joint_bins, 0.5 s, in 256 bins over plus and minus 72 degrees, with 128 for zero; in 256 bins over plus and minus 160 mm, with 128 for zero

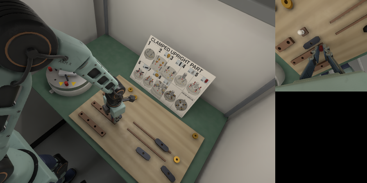R joints 5 34 -4 121 4 25 4, 436 -59 55, 0 -1 -100, -27 -96 1, 17. Torso joints 441. Base. Camera 203 -291 821, 48 27 -83, 64 -76 12

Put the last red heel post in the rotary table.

124 120 126 128 128 135 134 0 128 128 128 128
